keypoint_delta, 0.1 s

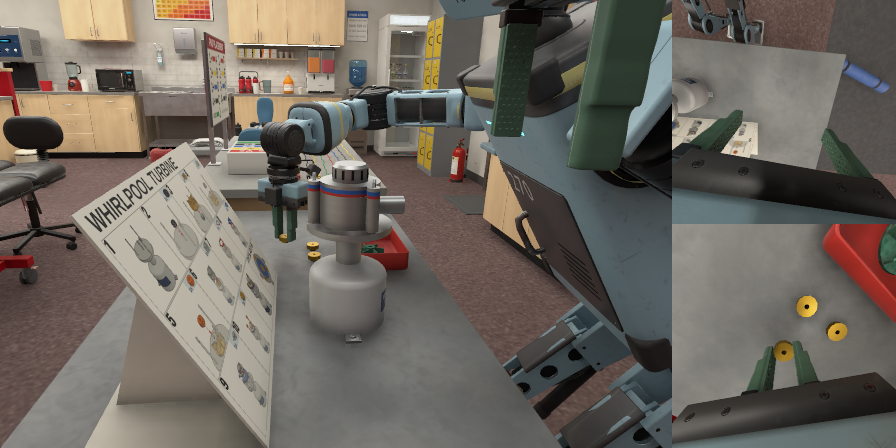R -108 332 895, 0 100 -1, 83 0 -55, 25. L 123 27 260, 0 100 0, -4 0 -100, 110. Base. Camera 375, 0 32 95, 100 -1 0

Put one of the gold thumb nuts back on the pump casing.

R500446500502500484498500516 L500500500 B500500500
